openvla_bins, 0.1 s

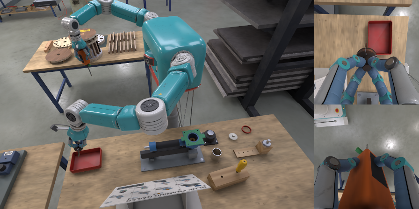R -478 -309 1113, 5 67 74, -84 -37 39, 35, tips 0 -24 122, 24 0 122, 0 25 122, -24 0 122. L -354 175 764, -29 70 65, -78 -56 26, 9, tips 0 12 123, 11 0 122, 0 -11 123, -11 0 123. Base. Camera 962, -5 -68 -73

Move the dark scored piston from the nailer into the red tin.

128 128 128 128 128 128 40 128 128 128 128 128 128 128 128 128 128 128 128 118 134 142 127 124 132 0 128 128 128 128 128 128 128 128 128 128 128 128 128 128 128
